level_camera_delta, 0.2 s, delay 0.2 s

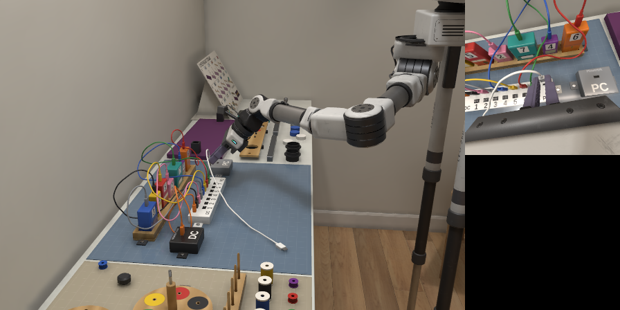R -69 522 1394, -67 73 11, 10 -5 99, 11. Base. Camera 1381, -1 34 94, 100 2 0

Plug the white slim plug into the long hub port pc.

R501521500495506507489 B500500500
